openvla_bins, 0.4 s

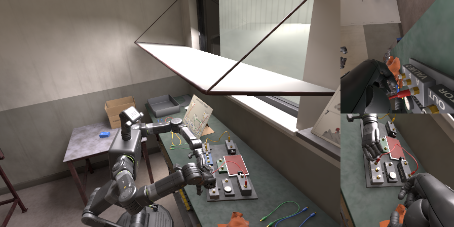R 166 377 1039, 11 89 44, 64 -40 65, 14, tips 17 26 106, 17 67 107, 6 44 74, -10 40 66, -21 39 60. L 250 390 1309, 73 66 -15, 53 -42 74, 14, tips 18 -27 106, 18 -67 107, 7 -44 74, -10 -40 67, -21 -39 60. Base. Camera 1025, -13 -90 -42

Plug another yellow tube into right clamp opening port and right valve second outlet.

128 128 128 128 128 128 38 128 128 128 128 128 128 128 128 128 128 128 128 128 128 128 84 77 136 149 131 139 37 128 128 128 128 128 128 127 129 128 128 128 127 128 128 128 128 128 128
